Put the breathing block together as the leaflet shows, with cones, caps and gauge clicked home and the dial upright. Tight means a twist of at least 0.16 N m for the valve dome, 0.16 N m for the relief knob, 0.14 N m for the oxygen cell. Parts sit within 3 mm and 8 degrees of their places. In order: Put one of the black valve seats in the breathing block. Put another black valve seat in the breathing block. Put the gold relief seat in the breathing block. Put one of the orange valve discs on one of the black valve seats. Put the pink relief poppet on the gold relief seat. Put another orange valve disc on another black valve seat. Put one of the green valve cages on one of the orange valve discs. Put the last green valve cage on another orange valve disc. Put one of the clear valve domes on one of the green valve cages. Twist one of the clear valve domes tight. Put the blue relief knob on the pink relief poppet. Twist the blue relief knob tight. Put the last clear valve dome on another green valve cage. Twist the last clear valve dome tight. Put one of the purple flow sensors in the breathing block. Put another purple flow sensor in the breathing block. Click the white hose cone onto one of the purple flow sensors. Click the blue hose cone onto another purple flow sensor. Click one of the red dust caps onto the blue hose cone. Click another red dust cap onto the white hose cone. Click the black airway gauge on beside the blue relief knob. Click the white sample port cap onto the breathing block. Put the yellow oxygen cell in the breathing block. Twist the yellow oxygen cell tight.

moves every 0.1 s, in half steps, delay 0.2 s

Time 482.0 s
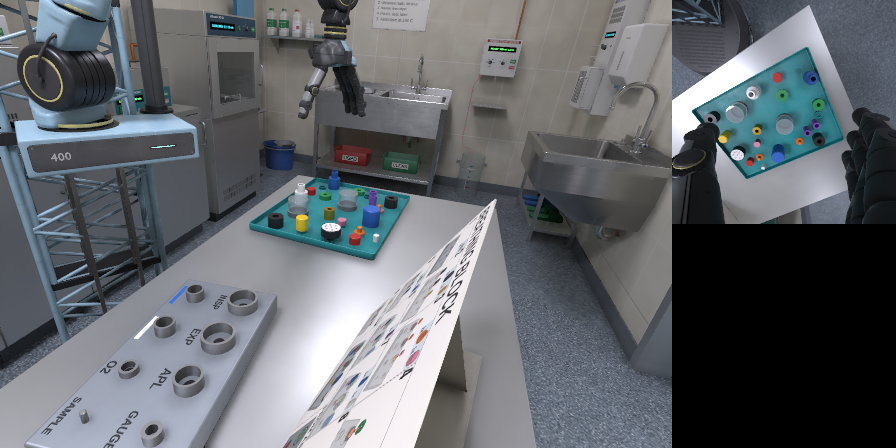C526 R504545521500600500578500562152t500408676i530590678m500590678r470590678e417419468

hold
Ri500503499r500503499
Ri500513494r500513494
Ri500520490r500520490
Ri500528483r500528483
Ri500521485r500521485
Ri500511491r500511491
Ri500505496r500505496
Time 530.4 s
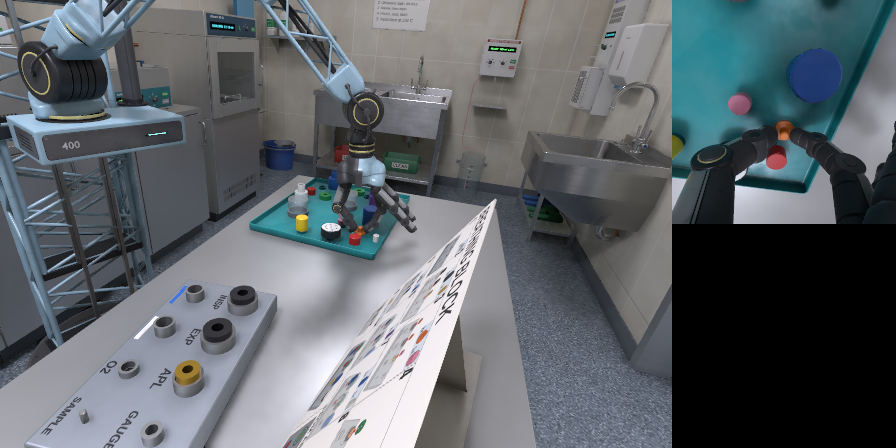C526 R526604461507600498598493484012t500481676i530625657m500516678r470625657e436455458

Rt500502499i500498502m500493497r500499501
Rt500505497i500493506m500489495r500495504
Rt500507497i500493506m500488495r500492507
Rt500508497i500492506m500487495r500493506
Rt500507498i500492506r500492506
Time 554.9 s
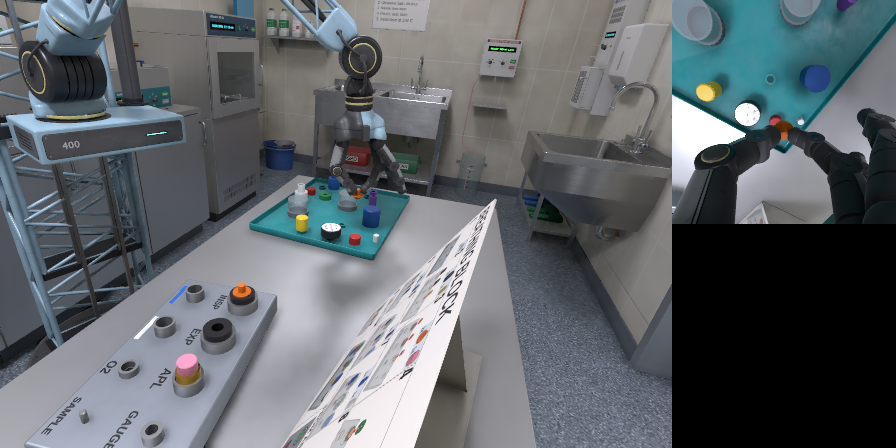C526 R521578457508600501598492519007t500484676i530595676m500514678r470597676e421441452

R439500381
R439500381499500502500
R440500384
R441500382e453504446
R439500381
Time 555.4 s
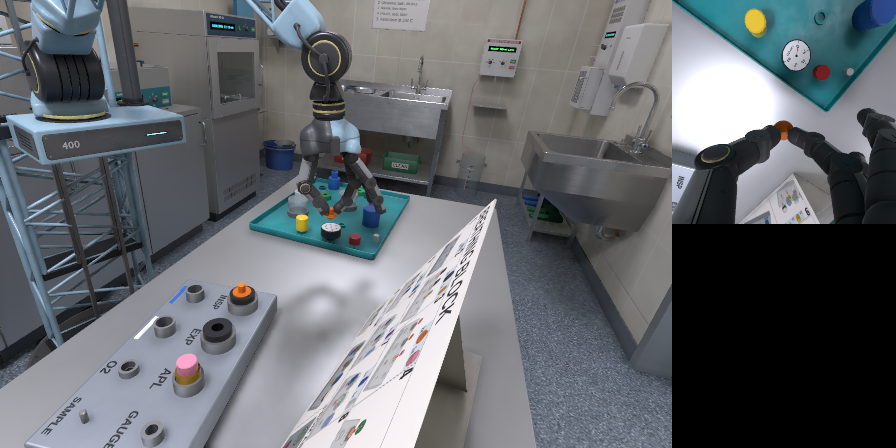C526 R505578426508600502598492519007t500484676i530595676m500514678r470597676e409438439

R439500381
R440500384
R440500384
R439500381
R439500381
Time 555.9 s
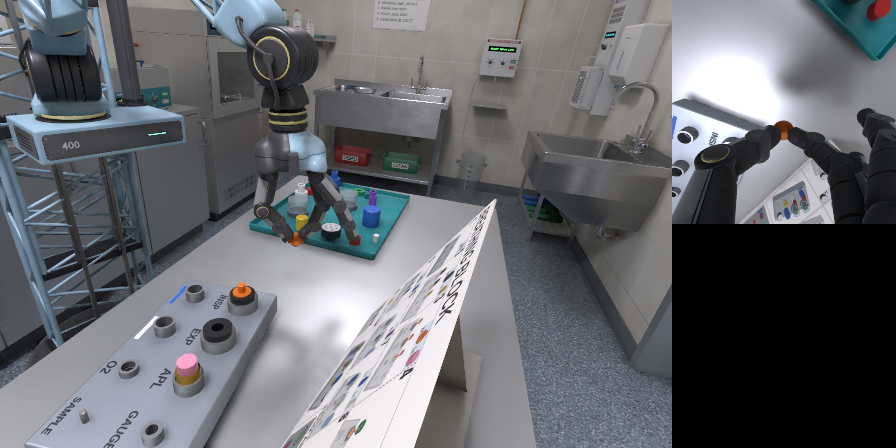C526 R490578395507600502598493519007t500484676i530595676m500514678r470597676e397440425

R440500384
R442500389
R447504398
R460520425e476528460
R474534452e488528467
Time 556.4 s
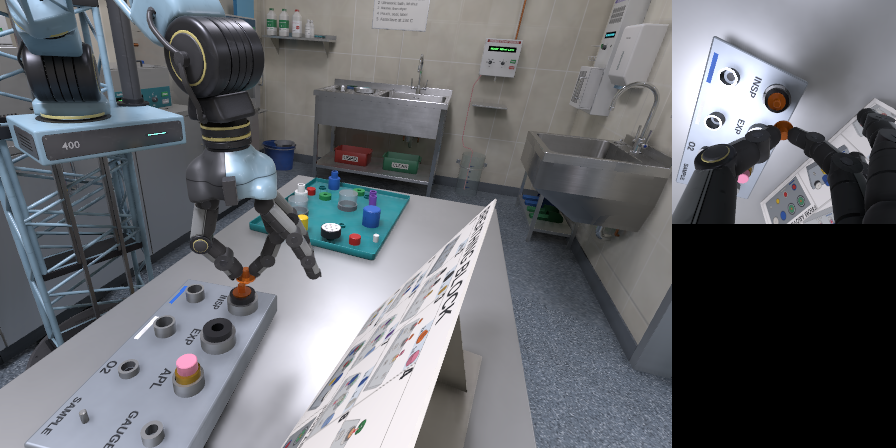C526 R475578365507600502598493519007t500484676i530595676m500514678r470597676e387444413

R490538478
R497528492
R500516500
hold
hold
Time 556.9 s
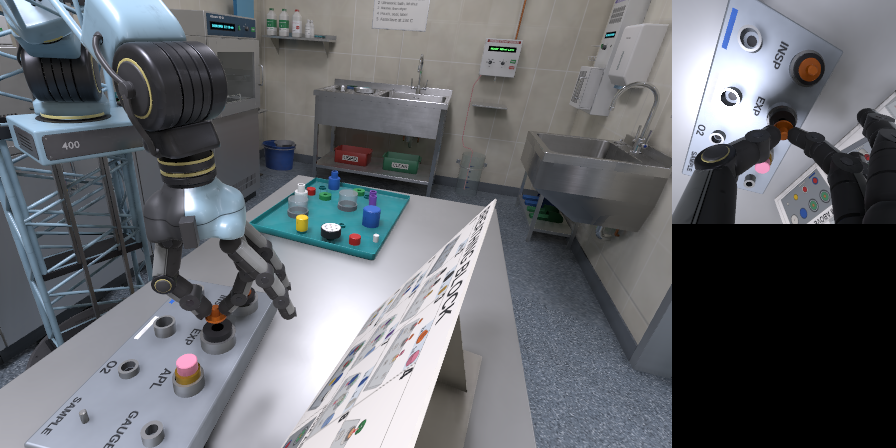C526 R469585353507600502598493519007t500484676i530595676m500514678r470597676e384451406

hold
hold
R502504501
R502510501
R502514501
R500512500
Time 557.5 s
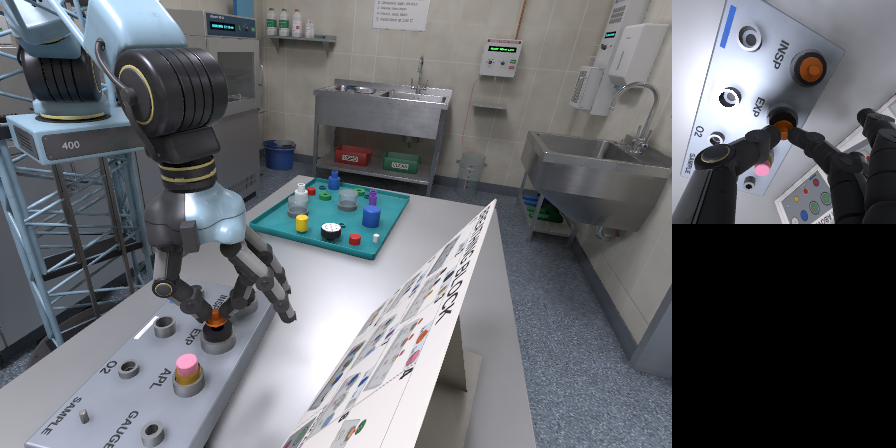C526 R469586353507600501598493519007t500484676i530595676m500514678r470597676e385451406

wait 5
R499500502
hold
hold
R500500500
hold
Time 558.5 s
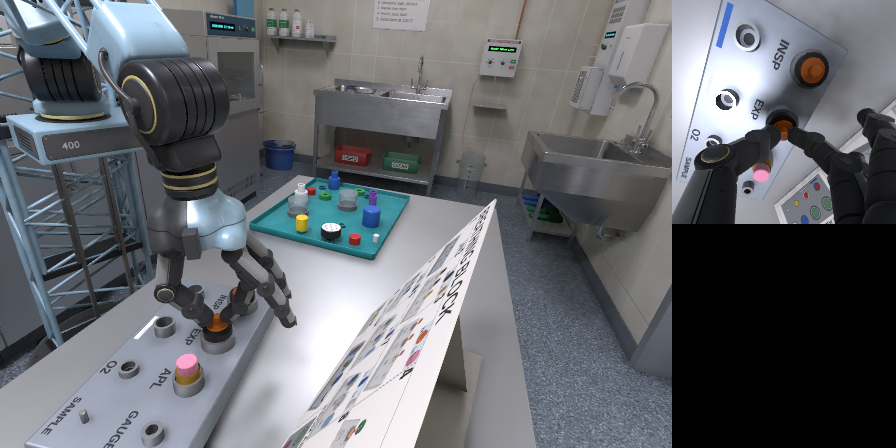C526 R469588353507600501598493519007t500484676i530595676m500514678r470597676e385452405

hold
R500504500
R500506500t500505498m500491496
R500506500t500502500m500497499
R500504500t500499500m500501500
hold
Rm500501500
Rt500499500m500501500
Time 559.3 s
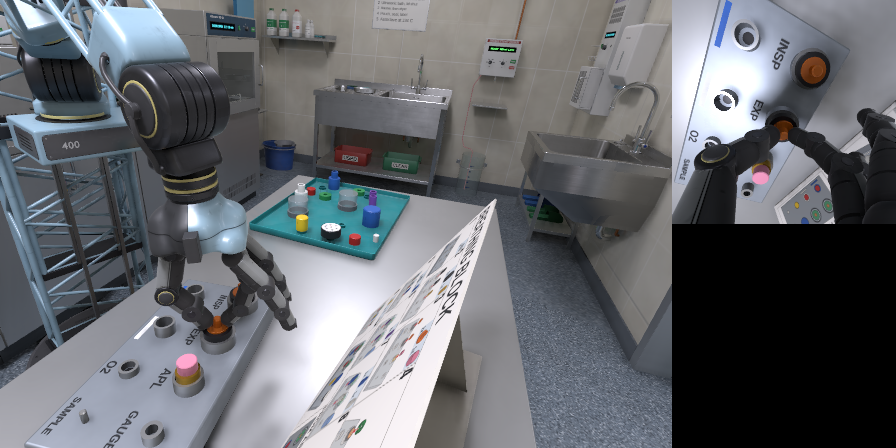C526 R469589353507600501598493519008t500483676i530595676m500515678r470597676e386453405

Rt500496500m500503500
Rt500493500i500510495m500505500r500509495
Rt500493500i500517491r500516490
Rt500496500i500517490m500502500r500516490
R499498502t500499500i500516489r500516489
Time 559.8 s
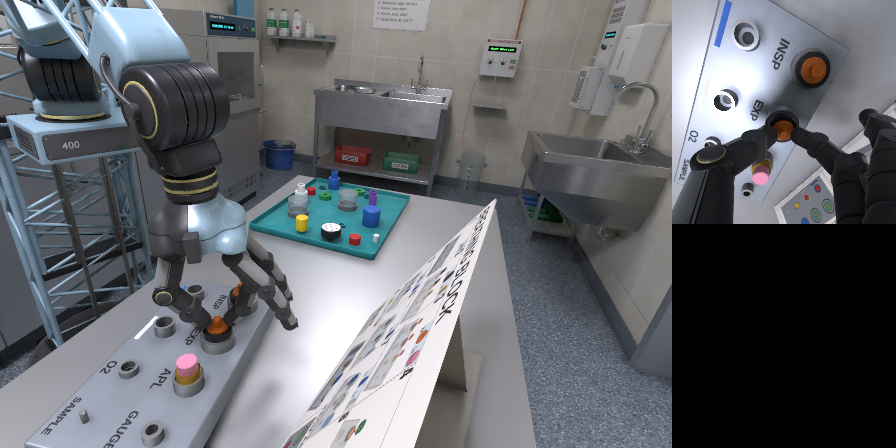C526 R469590353507600501598493519015t500480676i530597675m500518678r470598675e386453405

R499488502t500501500i500514490r500513491
R501476503500502500500t500499500i500511492m500502499r500510492
R504464517500506500500t500496500m500505499
R508462538500512500500t500492500i500502498m500509500
R516472572500522500500t500490500m500511500
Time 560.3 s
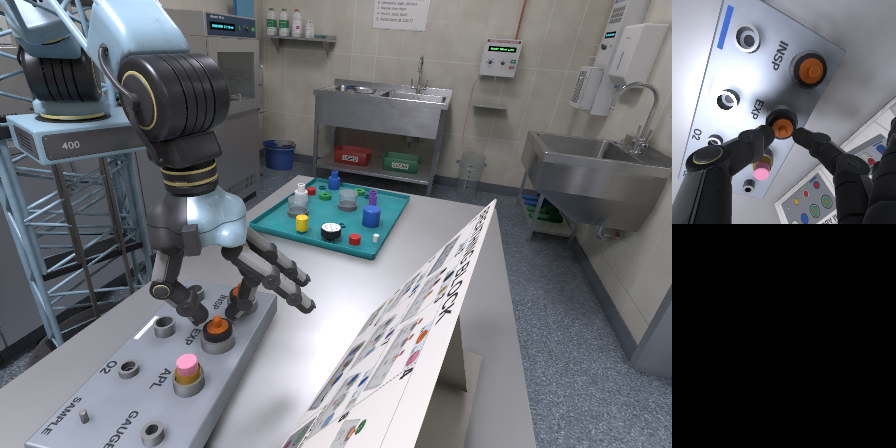C526 R469587354507600501598493518022t500476676i530624658m500521678r470622659e385451406

R521488600499530502500t500490500i500503498m500510500r500501499
R527498622501536503500m500506500
R528500631501538503500i500502498
R528500631501538503500
R528498631501538503500
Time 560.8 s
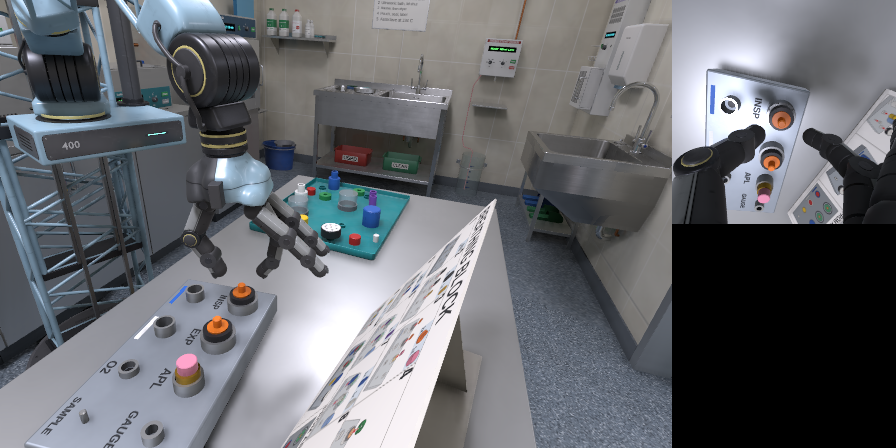C526 R473582374507600500600493497045t500465676i530624658m500534678r470624657e390441419

R529498633501538503500
R529500633501540503500
R529500633501540503500
R528500631502538501500
R528498631502538501500
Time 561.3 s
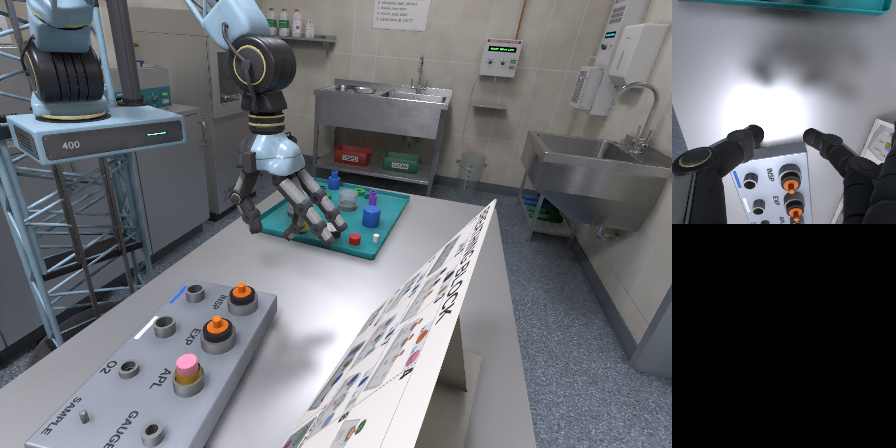C526 R480582408504600498593495463047t500463676i530625657m500534678r470625657e400432441

R528498631502540501500e529488571
R529500633503540503500
R528500631503538503500
R528500631502538501500
R528500631502538501500
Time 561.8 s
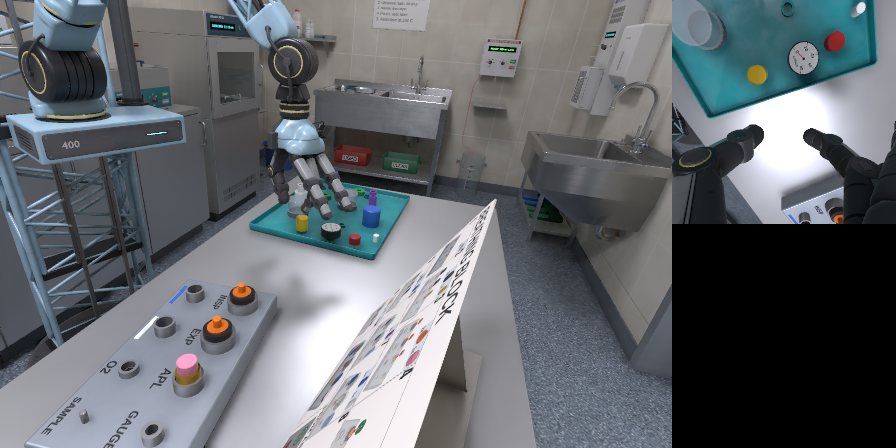C526 R488582445501600498571497430047t500463676i530625657m500534678r470625657e408428461

R527500633502538501500
R528500631502540501500
R528498631502540501500
R528498631502540501500
R528500631503538499500
